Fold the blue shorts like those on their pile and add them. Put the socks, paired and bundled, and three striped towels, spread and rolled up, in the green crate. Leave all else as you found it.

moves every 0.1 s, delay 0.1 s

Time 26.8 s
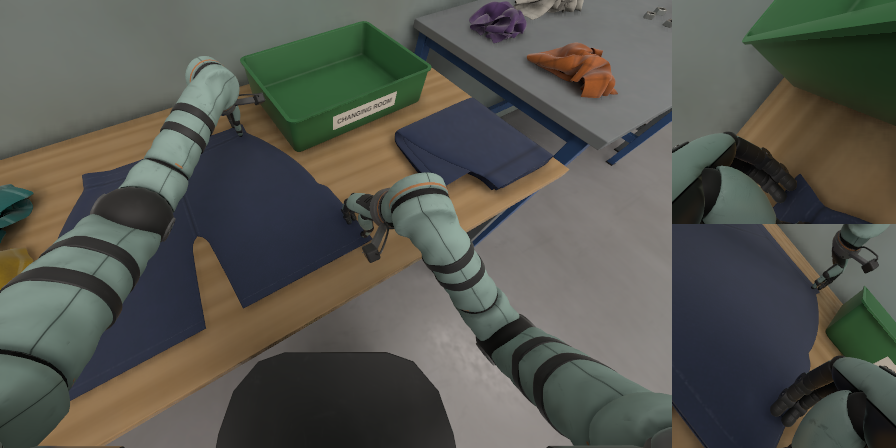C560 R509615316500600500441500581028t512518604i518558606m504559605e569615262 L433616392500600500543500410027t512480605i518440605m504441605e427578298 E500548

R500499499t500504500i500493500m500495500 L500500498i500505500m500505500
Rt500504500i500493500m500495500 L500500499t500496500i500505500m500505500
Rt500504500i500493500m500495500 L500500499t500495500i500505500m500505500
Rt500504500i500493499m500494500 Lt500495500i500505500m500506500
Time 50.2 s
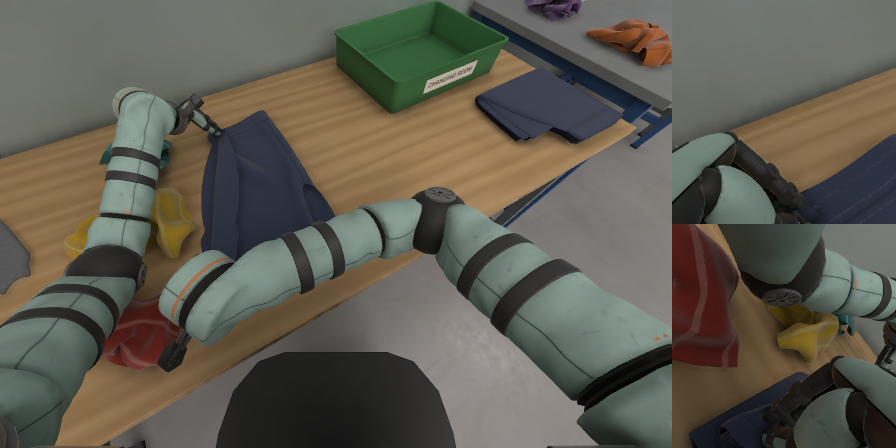C560 R449608283500600500430500571000t514535603i519545606m505542606e534576296 L421611386544586526551500414000t512475605i518462604m503462605e412594282 E500548

R516470508500501500500 L507487502501500498500
R517471509 L508486502
R518472510500501500500 L509486502501500499500
R519473510 L509487503501500498500
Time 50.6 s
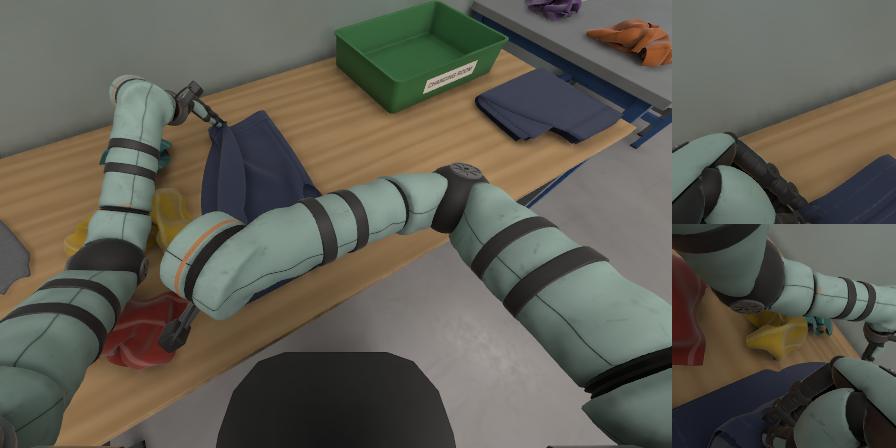C560 R456595288500600500431500572000t514535603i519545606m505542606e539569300 L424606388546585527551500414000t512475605i518462604m503462605e413592284 E500548

R519473510499501500500 L510487503502500498500
R520473511e518486507 L510487503502500498500
R521475511500501499500e518487506 L510487504501500498500
R521476511501501498500e518484505 L511488504501500498500
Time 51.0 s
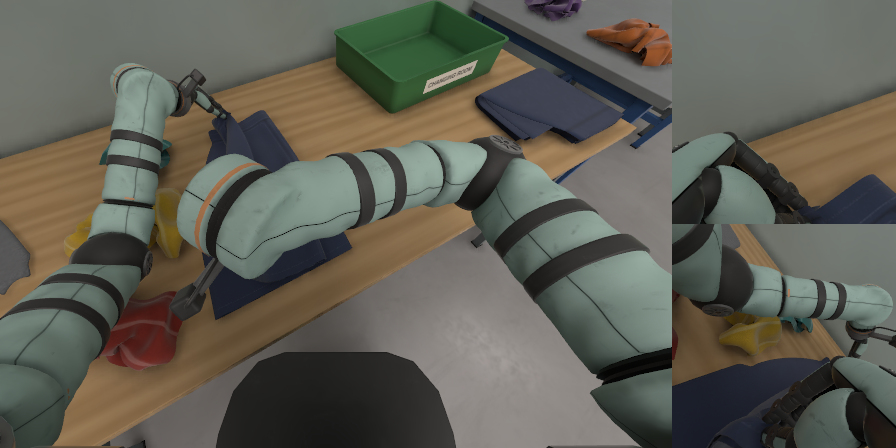C560 R464584293499600499432500573000t514535603i519545606m505542606e546561304 L428601389548583529551500414000t512475605i518462604m503462605e415591286 E500548

R522476512502501497500e518481504 L511488504502500498500
R523477512503501497500 L511488504502500497500
R523479512503501497500 L512489504502500497500
R524479513503501497500 L513489505502500498500
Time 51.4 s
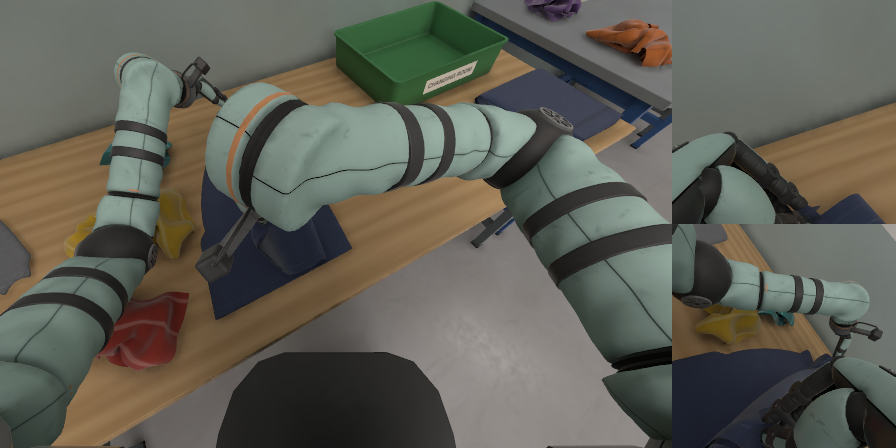C560 R474575299502600502433500574000t514535603i519545606m505542606e554553306 L433597392552580530551500414000t512475605i518462604m503462605e417589289 E500548

R524480513503501496500 L514490506501500498500
R525481513503501496500e520489500 L514490506501499498500
R526482513503501497500e520493498 L514490505502499497500
R526483514503501497500 L515490506502500497500
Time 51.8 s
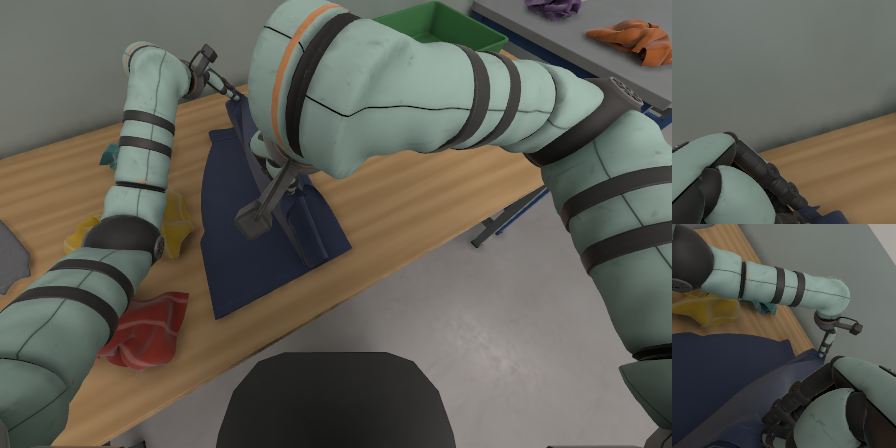C560 R484566305508599507434500575000t514535603i519545606m505543606e563545306 L438593395554578532551500414000t512475605i518462604m503462605e420587291 E500548

R525484513502501496500 L514490506502500498500
R520488510502501497500 L511493504501500499500
R514491507 L509494502501500499500
R507495503501500499500 L505497501501500499500
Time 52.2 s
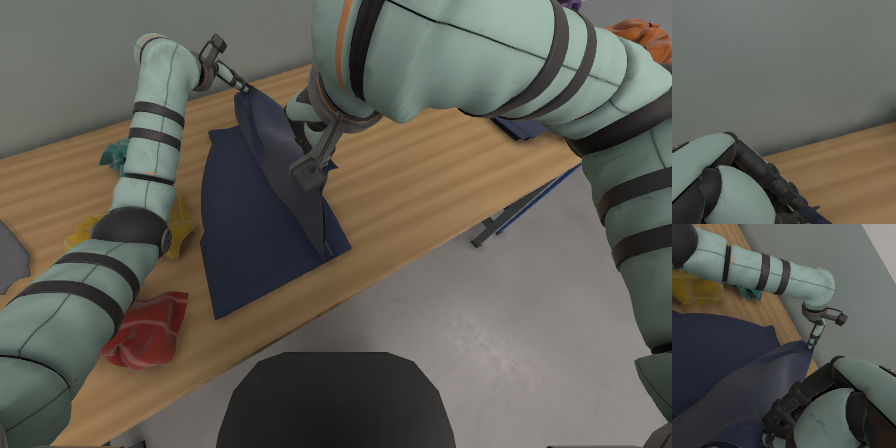C560 R494560311512599510435500576000t514535603i519545606m505543606e572542305 L444590398557575534551500414000t512475605i518462604m503462605e423585294 E500548

L501498499
hold
hold
hold
